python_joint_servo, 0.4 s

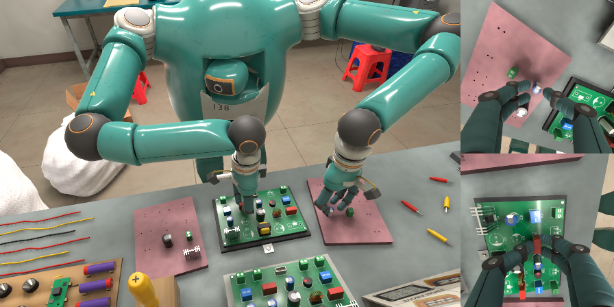R joints 82 37 -67 104 -100 93 82, 398 -36 46, -9 -1 -100, -100 -1 9, 6, tips 0 -12 144, 12 11 146, -12 11 146. L joints 94 60 -87 107 -92 73 -4, 456 168 51, 0 0 -100, 33 -95 0, 18, tips 0 17 145, 12 -18 146, -12 -18 146. Torso joints 456. Base. Camera 808 -127 594, -73 11 -67, 19 98 -4
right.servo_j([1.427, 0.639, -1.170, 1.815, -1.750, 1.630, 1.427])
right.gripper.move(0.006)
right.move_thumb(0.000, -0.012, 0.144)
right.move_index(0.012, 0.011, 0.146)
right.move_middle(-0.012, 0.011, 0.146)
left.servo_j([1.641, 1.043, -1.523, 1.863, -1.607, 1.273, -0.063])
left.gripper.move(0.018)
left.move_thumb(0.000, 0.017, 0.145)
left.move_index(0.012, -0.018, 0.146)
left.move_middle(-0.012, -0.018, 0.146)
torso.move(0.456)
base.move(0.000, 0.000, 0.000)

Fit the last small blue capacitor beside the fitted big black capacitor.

right.servo_j([1.421, 0.636, -1.176, 1.812, -1.760, 1.624, 1.426])
right.gripper.move(0.000)
right.move_thumb(0.000, 0.003, 0.137)
right.move_index(0.012, 0.000, 0.142)
right.move_middle(-0.012, -0.002, 0.141)
left.servo_j([1.621, 1.031, -1.531, 1.855, -1.630, 1.256, -0.058])
left.move_thumb(0.000, 0.018, 0.145)
left.move_index(0.012, -0.017, 0.147)
left.move_middle(-0.012, -0.017, 0.147)
